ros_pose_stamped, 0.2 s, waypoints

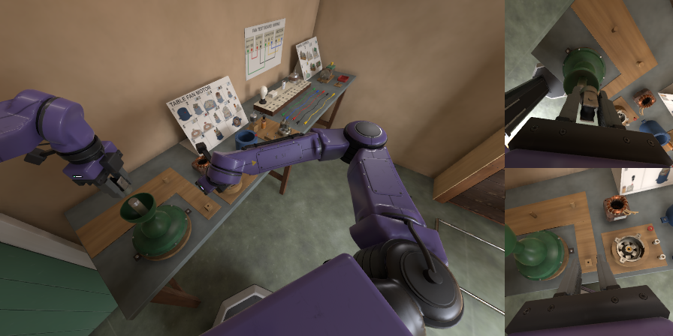R 492 -30 967, 52 26 -82, 46 -89 0, 30. L 499 181 1062, 1 1 -100, 91 -41 0, 33. Base. Camera 121 -32 1432, 60 -27 -75, -41 -91 0
right_pose: {position: {x: 0.4922, y: -0.0299, z: 0.9669}, orientation: {x: -0.926, y: -0.225, z: -0.295, w: 0.070}}
right_gripper: {position: 0.0302}
left_pose: {position: {x: 0.4993, y: 0.1810, z: 1.0623}, orientation: {x: -0.839, y: -0.545, z: -0.006, w: 0.002}}
left_gripper: {position: 0.0333}
base: {forward: 0.0000, left: 0.0000, turn_left: 0.000}

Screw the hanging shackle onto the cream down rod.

right_pose: {position: {x: 0.4925, y: -0.0299, z: 0.9668}, orientation: {x: -0.926, y: -0.225, z: -0.295, w: 0.070}}
left_pose: {position: {x: 0.4824, y: 0.1746, z: 1.0541}, orientation: {x: -0.831, y: -0.556, z: 0.001, w: 0.002}}
left_gripper: {position: 0.0233}
